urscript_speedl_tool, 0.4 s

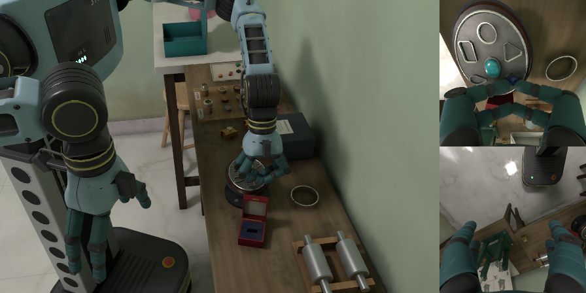R -160 453 357, 0 100 0, 32 0 95, 112, tips 19 -66 131, 19 66 131, -19 66 131, -19 -66 131. L 87 645 640, 3 97 -24, 99 0 13, 5, tips 19 11 109, 19 -11 109, -19 -6 107, -19 6 107. Base. Camera 717, -1 64 77, 100 1 0

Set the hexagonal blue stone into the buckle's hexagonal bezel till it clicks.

speedl(in_tool([0.001, -0.001, 0.000, 0.00, 0.00, 0.00]), a=5) # right
rq_move(0) # right
set_thumb([0.000, 0.000, 0.000]) # right
set_index([0.000, 0.000, 0.000]) # right
set_middle([0.000, 0.000, 0.000]) # right
set_ring([0.000, 0.000, 0.000]) # right
speedl(in_tool([0.005, -0.001, 0.018, 0.00, 0.00, 0.00]), a=5) # left
rq_move(255) # left
set_thumb([0.000, 0.000, 0.000]) # left
set_index([0.000, 0.000, 0.000]) # left
set_middle([0.000, 0.000, 0.000]) # left
set_ring([0.000, 0.000, 0.000]) # left
set_base([0.000, 0.000, 0.000])
